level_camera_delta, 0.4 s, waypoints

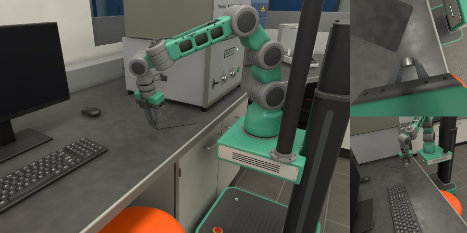R -79 451 938, 14 97 19, 80 0 -60, 38. Camera 1275, 0 41 91, 100 0 0

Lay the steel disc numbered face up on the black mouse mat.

R512491557475539527462
